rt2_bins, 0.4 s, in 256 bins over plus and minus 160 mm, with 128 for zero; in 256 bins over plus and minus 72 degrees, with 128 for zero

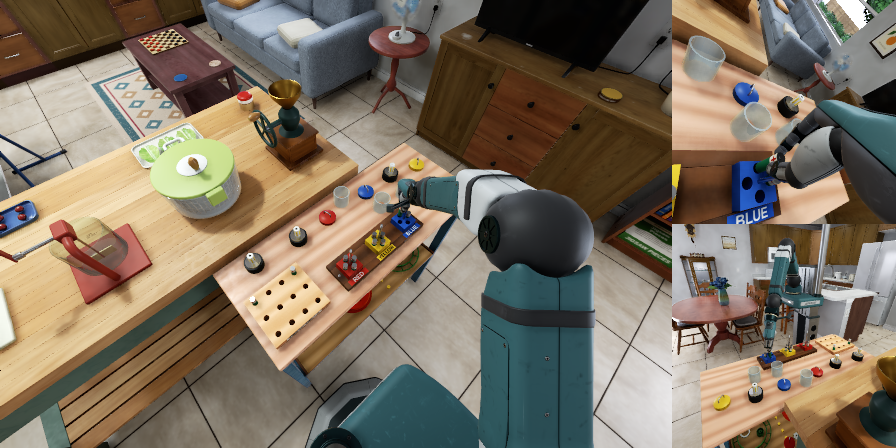R 485 500 90, 5 -2 -100, 61 79 1, 2, tips 15 34 124, 16 58 125, 7 45 63. Base. Head 50 57. Camera -15 227 805, 35 42 -84, 77 -64 0

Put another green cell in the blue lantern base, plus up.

0 128 128 122 128 128 128 255 128 128 128 128 128 128 128 128 128 128 128 128 128 128
